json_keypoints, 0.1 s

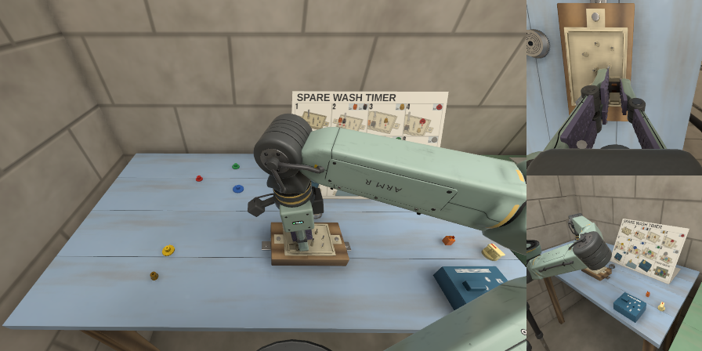R 513 42 70, 10 -20 -97, -94 -34 -2, 13. Base. Camera 234 29 479, 71 26 -65, 35 -94 0
{"arm": {"points": [501.4, 66.5, 186.8, 528.4, 48.1, 70.1, 497.5, 36.8, 69.4]}, "base": [0.0, 0.0, 0.000]}

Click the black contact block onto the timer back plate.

{"arm": {"points": [501.6, 65.4, 171.0, 522.0, 45.8, 54.0, 502.9, 38.8, 53.6]}, "base": [-0.1, -0.1, 0.000]}
